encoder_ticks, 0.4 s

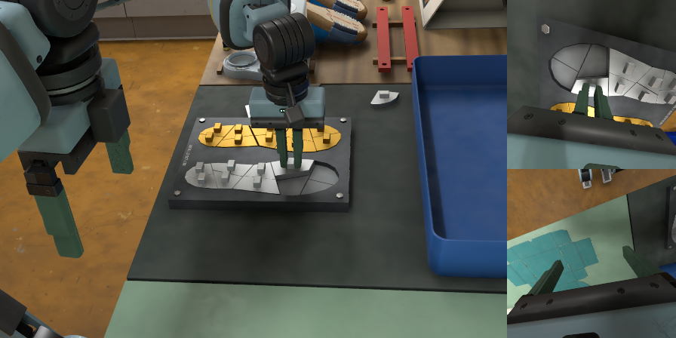R joints 145 36 -82 108 -63 105 -103, 424 -145 299, 0 0 -100, 0 100 0, 110. L joints 123 54 -101 104 89 -81 145, 510 291 36, 0 0 -100, -100 -10 0, 11. Torso joints 359. Base. Camera 715 -589 695, -23 77 -60, 97 23 -9
3703,2459,1120,3273,1332,3242,873,110,3446,2663,899,3231,3065,1129,3702,11,359,0,0,2048

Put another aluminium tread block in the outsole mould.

3703,2459,1120,3273,1332,3242,873,110,3446,2663,899,3230,3065,1129,3702,26,359,0,0,2048
